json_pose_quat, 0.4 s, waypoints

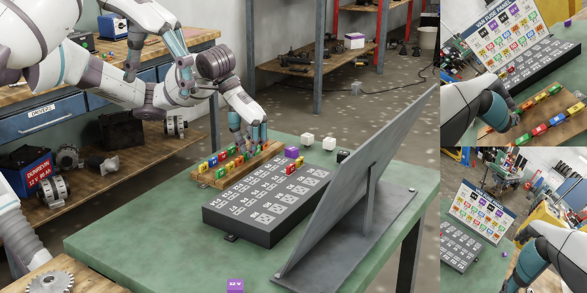R 653 70 365, 0 0 -100, 100 0 0, 119, tips 21 -14 152, 30 130 154, 6 130 155. L 575 465 47, 0 0 -100, -100 4 0, 0, tips 21 -44 153, 25 -68 155, 9 -54 89. Base. Camera 1252 -545 620, -55 72 -42, 81 59 -5
{"right": {"position": [0.653, 0.070, 0.365], "rotation": [0.001, -0.707, -0.707, 0.001], "gripper": 0.119, "thumb": [0.021, -0.014, 0.152], "index": [0.030, 0.130, 0.154], "middle": [0.006, 0.130, 0.155]}, "left": {"position": [0.575, 0.465, 0.047], "rotation": [0.001, -0.691, 0.722, 0.001], "gripper": 0.000, "thumb": [0.021, -0.044, 0.153], "index": [0.025, -0.068, 0.155], "middle": [0.009, -0.054, 0.089]}, "base": [0.000, 0.000, 0.000]}

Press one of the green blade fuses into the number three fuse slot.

{"right": {"position": [0.652, 0.069, 0.366], "rotation": [0.000, -0.707, -0.707, 0.000]}, "left": {"position": [0.577, 0.463, 0.084], "rotation": [0.001, -0.695, 0.719, 0.002], "thumb": [0.024, -0.059, 0.148], "index": [0.028, -0.052, 0.149], "middle": [0.009, -0.054, 0.083]}}
